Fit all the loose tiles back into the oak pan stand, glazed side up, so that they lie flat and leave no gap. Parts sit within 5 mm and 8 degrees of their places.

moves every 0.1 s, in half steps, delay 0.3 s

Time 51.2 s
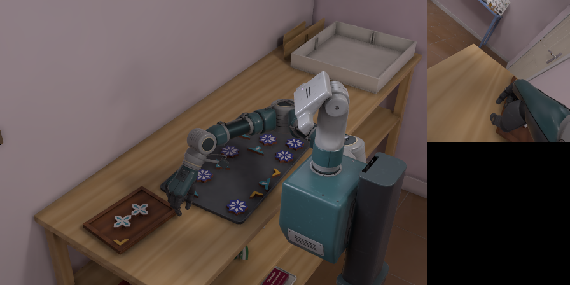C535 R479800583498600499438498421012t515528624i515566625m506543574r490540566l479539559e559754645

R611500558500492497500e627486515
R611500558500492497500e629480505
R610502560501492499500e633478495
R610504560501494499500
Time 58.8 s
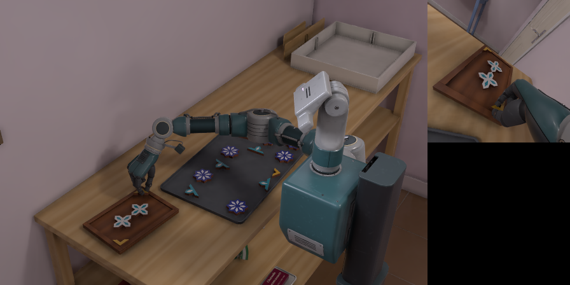C535 R442807613499600499429498429000t515538624i516557625m507545563r490542556l478542551e539756632

Rt500499500i500501500r500499500
Rt500498500i500502500
Rt500497500i500502500
Rt500492500i499505499m500500502r500500501l500499501
Rt499489500i499507500m500501504r500498503l500499503
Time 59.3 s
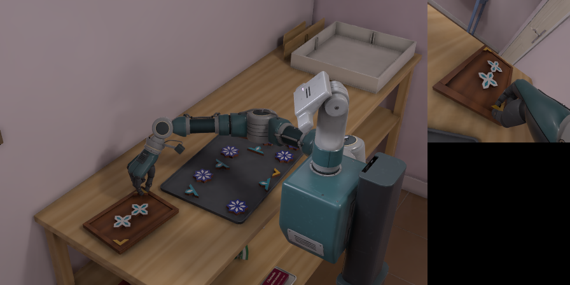C535 R442807613499600499429498429000t515537624i516560625m507545563r490542556l478542551e539756632

Rt499489500i499504500m500499506r500499506l501497504
Rt500491500m500497506l501498505
Rt500494501m500498505r500500503
Rt500500501m500500505r500500502
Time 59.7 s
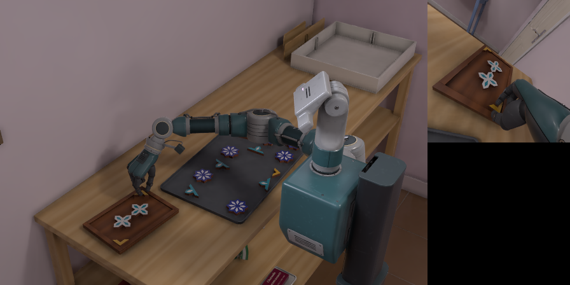C535 R442807613499600499429498429010t515530624i515566625m507545566r490540558l478541552e539756632

Rt500503500r500500502l500500502
Rt500504500r500500502
Rt500503500r500500502l500500502
Rr500500502
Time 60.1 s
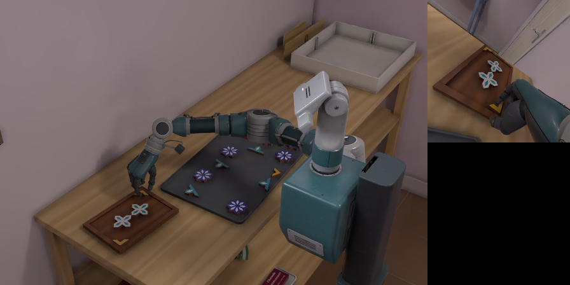C535 R442807613499600499429498429016t515524625i515566625m507543572r490540563l479539556e539756632

R504498499l501500502
R507498504
R506498511
R500498517
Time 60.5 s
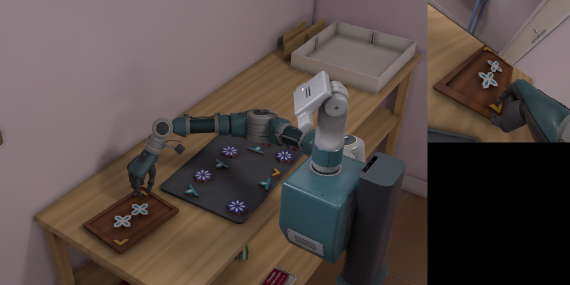C535 R443807613499600499429498429012t515527625i515566625m507544574r490540566l478539559e539756632

R500498511
hold
hold
R501484499
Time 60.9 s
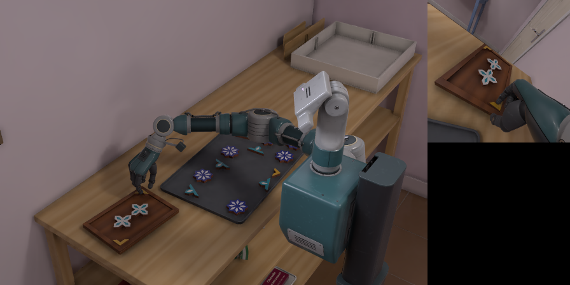C535 R443807617499600499429498429012t515527625i515566625m507544574r490540566l479539560e540756632

R507470501
R534466506500502500500
R566472513500506500500
R597482524500508500500e597490564
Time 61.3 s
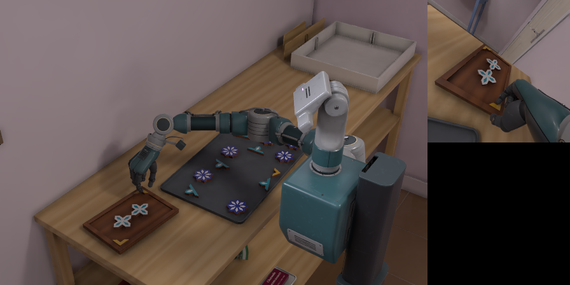C535 R443804617498600499429498429012t515527625i515566625m507544574r490540566l479539560e540754633

R617492530500508500500
R624498532500508500500
R624500529499508499500
R624500529500508497500
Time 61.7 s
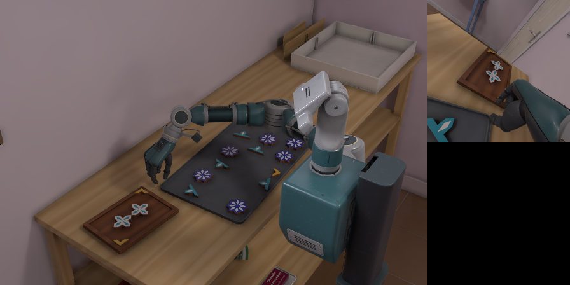C535 R462800622498600500426498433012t515527625i515566625m507544574r490540566l479539560e560752646

R624500532500508497500e627488520
R624500532499508499500e629482510
R624500532499510499500
R624500532500510497500
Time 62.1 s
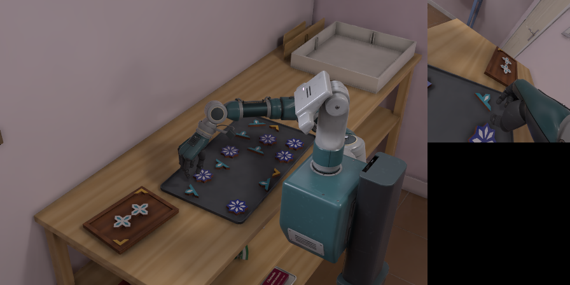C535 R486800628498600500422498437012t515527625i515566625m507544574r490540566l479539560e581752652

R624500532500508497500
R624500532499508499500
R624500532500508500500
R624502532501508499500
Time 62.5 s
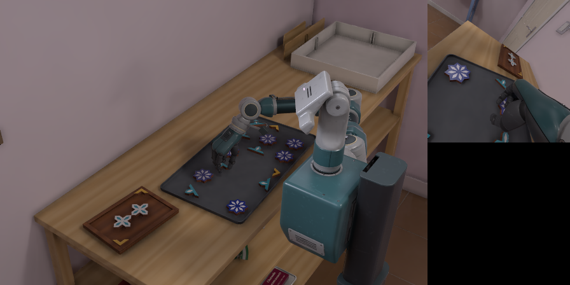C535 R513799634498600500418499443012t515527625i515566625m507544574r490540566l479539560e610749652

R620506530500508497500
R602512526499508499500
R576518520
R545522511500502500500
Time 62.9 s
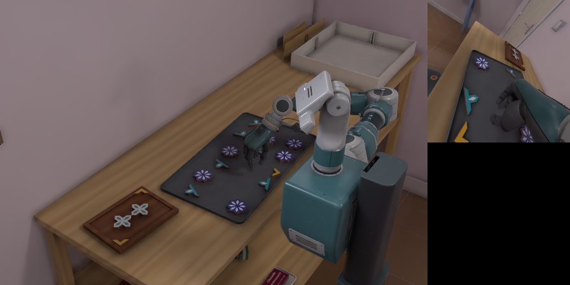C535 R543800642498600500414499449012t515527625i515566625m507544574r490540566l479539560e641740639

R523518506501502499500
R510512501
hold
hold
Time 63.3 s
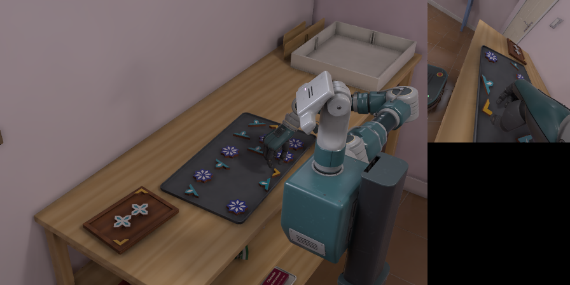C535 R555804645498600500413498451012t515527625i515566625m507544574r490540566l479539560e649736633

hold
R500516497
R500530497497500500500
R501528499
R501516499
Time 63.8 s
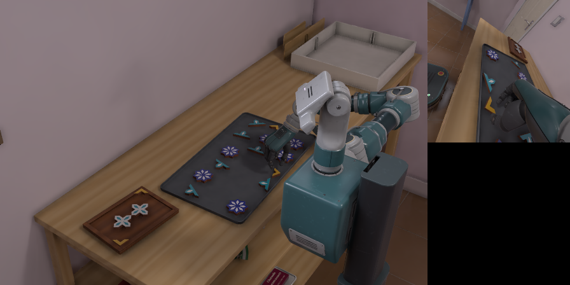C535 R555805645499600500413499451012t515527625i515566625m507544574r490540566l479539560e649736633

hold
R499500496
hold
hold
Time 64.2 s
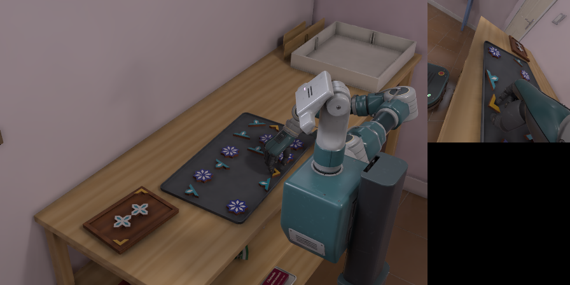C535 R556810645499600499413498451012t515527625i515566625m507544574r490540566l479539560e648737634

Rt500504500i500498500
Rt500506500i500495500
hold
Rt500506500i501495500
Rt500505500i501495500
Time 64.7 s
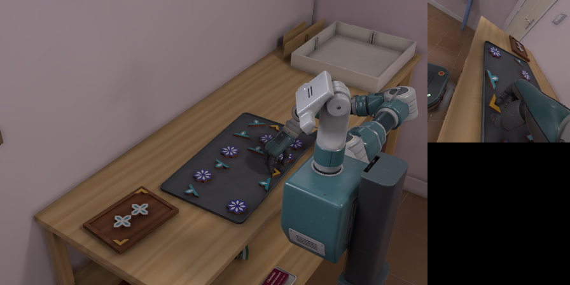C535 R556810645499600499413498451012t515528625i515566625m507544574r490540566l479539560e648737634

Rt500505500i501495500
Rt500506500i500495500
Rt500502499i500499499
Rt501506498i501495498r500500499l500500499
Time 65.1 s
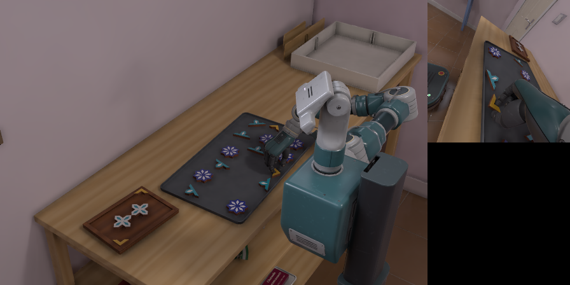C535 R556810645499600499413498451001t515535625i516559626m507544574r490540566l479539560e648737634

Rt501510496i502491496m500500497r500500497l500500498
R500496497t501512496i502488496l501500497
R500484497m500500497r500500497
R496470496m500500497r500500497l501501497
